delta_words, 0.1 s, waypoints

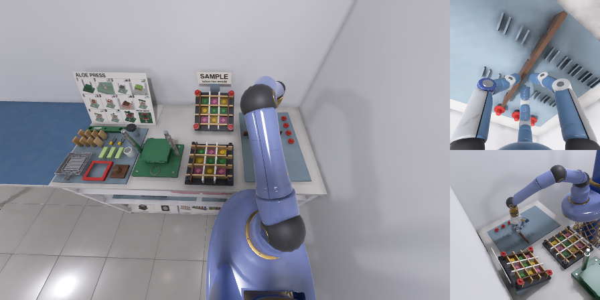R 229 663 584, 1 100 1, -2 -1 100, 18, tips 0 -17 147, 15 9 147, -15 9 147. Base. Head 1 57. Camera 735, 0 84 54, 100 0 0

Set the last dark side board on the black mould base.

R down 5 near 1 open 7t500495500i504502500m496502500 B500500500 E496498
